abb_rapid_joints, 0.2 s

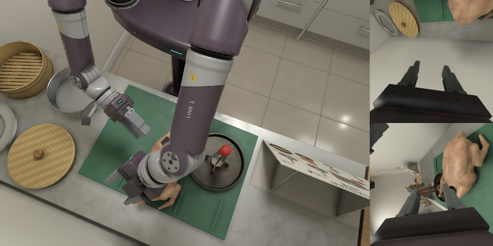R joints -16 11 69 75 -74 -54 -76, 436 102 237, 21 87 -44, 13 -47 -87, 58. L joints 10 34 2 97 -115 -37 106, 598 163 333, 50 -47 -73, 32 88 -35, 57. Torso joints 862. Base. Camera 556 299 891, -30 -13 -94, -47 88 2
T_ROB_R: MoveAbsJ [-16.4,10.8,68.6,75.0,-74.4,-53.6,-76.1], vmax, fine, tool0;
T_ROB_R: g_MoveTo 58.1;
T_ROB_L: MoveAbsJ [10.5,33.8,2.2,97.0,-114.7,-37.4,105.8], vmax, fine, tool0;
T_ROB_L: g_MoveTo 57.0;
Set_torso [861.8];
Set_base [0.0,0.0,0.0];

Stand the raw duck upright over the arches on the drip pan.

T_ROB_R: MoveAbsJ [-14.4,24.6,58.4,70.8,-91.2,-56.7,-56.3], vmax, fine, tool0;
T_ROB_L: MoveAbsJ [11.8,45.2,0.3,87.7,-126.9,-42.0,118.4], vmax, fine, tool0;
Set_base [0.0,0.2,0.0];
